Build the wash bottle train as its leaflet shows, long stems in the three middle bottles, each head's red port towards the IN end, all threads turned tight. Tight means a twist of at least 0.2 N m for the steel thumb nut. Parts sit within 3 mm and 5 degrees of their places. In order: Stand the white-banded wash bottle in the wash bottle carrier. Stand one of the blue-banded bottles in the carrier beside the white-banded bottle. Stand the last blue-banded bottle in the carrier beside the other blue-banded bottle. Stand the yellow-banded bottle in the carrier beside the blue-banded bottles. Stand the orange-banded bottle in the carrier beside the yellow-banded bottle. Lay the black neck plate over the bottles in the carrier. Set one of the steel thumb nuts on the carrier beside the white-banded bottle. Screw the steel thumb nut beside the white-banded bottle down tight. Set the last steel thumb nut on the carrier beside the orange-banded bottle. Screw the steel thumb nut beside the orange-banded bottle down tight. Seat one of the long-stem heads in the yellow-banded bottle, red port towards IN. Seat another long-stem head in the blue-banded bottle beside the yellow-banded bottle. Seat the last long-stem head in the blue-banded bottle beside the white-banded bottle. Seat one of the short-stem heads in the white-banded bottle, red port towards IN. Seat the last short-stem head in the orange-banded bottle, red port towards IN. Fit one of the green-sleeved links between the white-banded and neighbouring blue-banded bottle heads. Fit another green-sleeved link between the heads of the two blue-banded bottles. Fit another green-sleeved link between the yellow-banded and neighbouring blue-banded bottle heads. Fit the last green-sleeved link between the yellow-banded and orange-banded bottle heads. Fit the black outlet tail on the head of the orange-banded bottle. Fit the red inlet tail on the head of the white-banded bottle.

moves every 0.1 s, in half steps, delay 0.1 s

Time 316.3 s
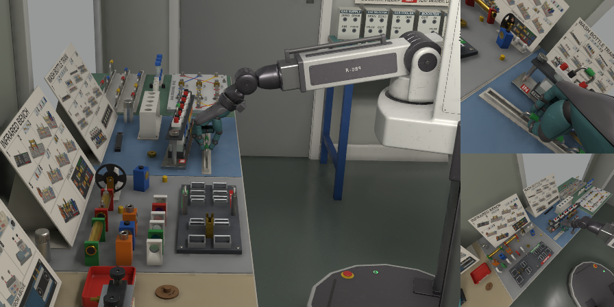C522 R488697754500600500400500497011t515535622i524561622m506561623r491532578l482532570e541643759

Rt500501499i500503500m501500500
Rt501505498i500501500m500499499r500499497l501500499
Rr500499496l501500497
Ri500498500m500496498l501499496
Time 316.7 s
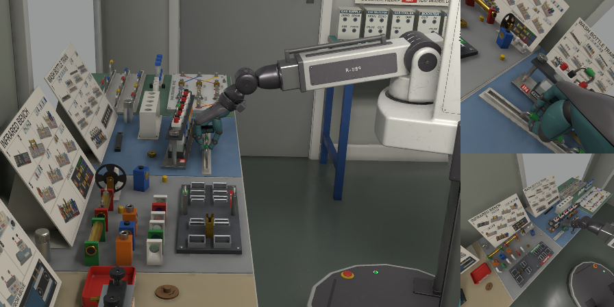C522 R488697754500600500400500497010t515536622i524562622m506561623r491531577l482532569e541643759

Rt500504499r500499496l501499497
Rr500499496l501500497
Rr500499496
R499496503r500499496
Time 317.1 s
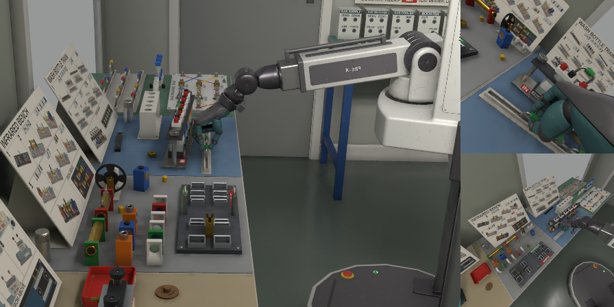C522 R488697754500600500400500497009t515536622i524561622m507560623r491530573l483531565e541643759

R499482503
R499460503
R497428502500504500500
R494404506
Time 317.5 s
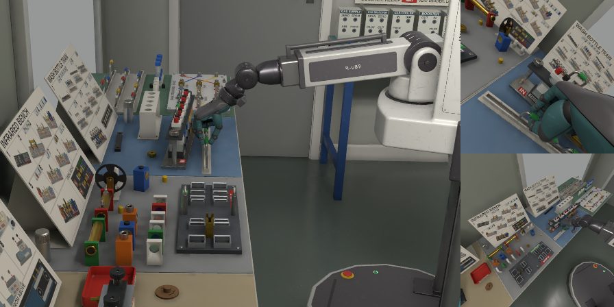C522 R488691754500600500400500498009t515536622i524561623m507560623r491530571l483531563e541639759

R481400519501506497500
R466408536501506497500
R446428556500506500500
R432448572500506500500
